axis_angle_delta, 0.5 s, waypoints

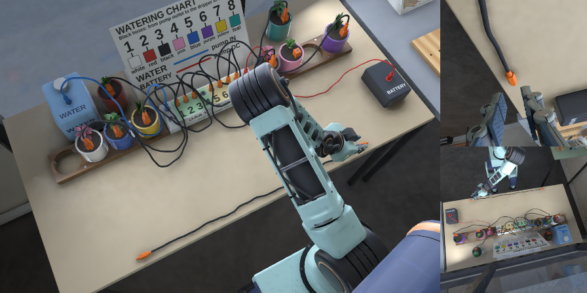R 308 -335 63, -2 -71 -71, 100 -2 -1, 24. Base. Camera 47 268 1200, 36 -18 -92, -45 -89 -1

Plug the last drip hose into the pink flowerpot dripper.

position: 0.2 -1.7 -3.1; rotation: 0.13 -0.04 0.99 2.6
base: 0.0 0.0 0.0
